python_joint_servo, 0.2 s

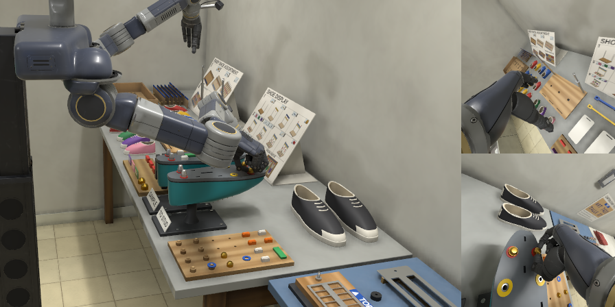R joints 13 73 -87 85 33 -97 96, 550 -44 153, 4 -1 -100, 88 -47 4, 5, tips 16 33 106, 19 60 108, 7 45 63, -10 43 56, -22 41 51. L joints 56 100 -57 54 44 -104 53, 538 559 430, 0 0 -100, -34 -94 0, 96, tips 15 12 123, 21 -106 124, 4 -106 125, -13 -107 122, -28 -104 102. Torso joints 644. Base. Camera -42 -1451 753, 33 88 -33, 94 -33 6
right.servo_j([0.223, 1.268, -1.515, 1.481, 0.577, -1.686, 1.684])
right.gripper.move(0.005)
right.move_thumb(0.016, 0.033, 0.106)
right.move_index(0.019, 0.060, 0.108)
right.move_middle(0.007, 0.045, 0.063)
right.move_ring(-0.010, 0.043, 0.056)
right.move_little(-0.022, 0.041, 0.051)
left.servo_j([0.980, 1.746, -0.998, 0.947, 0.760, -1.809, 0.931])
left.gripper.move(0.096)
left.move_thumb(0.015, 0.012, 0.123)
left.move_index(0.021, -0.106, 0.124)
left.move_middle(0.004, -0.106, 0.125)
left.move_ring(-0.013, -0.107, 0.122)
left.move_little(-0.028, -0.104, 0.102)
torso.move(0.644)
base.move(0.000, 0.000, 0.000)

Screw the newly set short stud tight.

right.servo_j([0.009, 1.260, -1.407, 1.201, 0.598, -1.947, 2.003])
right.gripper.move(0.000)
right.move_thumb(0.018, 0.041, 0.102)
right.move_index(0.020, 0.051, 0.103)
right.move_ring(-0.011, 0.043, 0.056)
right.move_little(-0.021, 0.041, 0.052)
left.servo_j([0.975, 1.747, -1.000, 0.939, 0.760, -1.806, 0.929])
